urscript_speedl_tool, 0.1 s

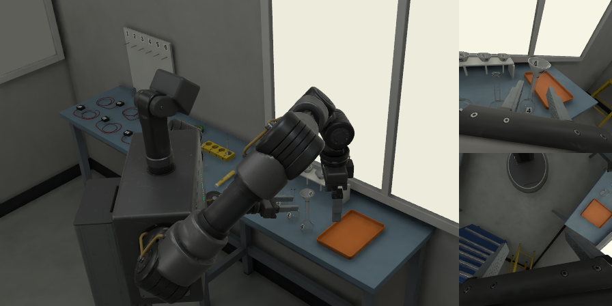R 194 913 1169, 0 100 0, -1 0 100, 110. L 135 1301 1668, 95 22 23, 24 0 -97, 45. Camera 1444, -4 54 84, 100 7 0

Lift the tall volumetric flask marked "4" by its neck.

speedl(in_tool([0.000, 0.000, 0.000, 0.00, 0.00, 0.00]), a=5) # right
rq_move(0) # right
speedl(in_tool([-0.025, -0.004, 0.132, 0.00, 0.00, 0.00]), a=5) # left
rq_move(151) # left
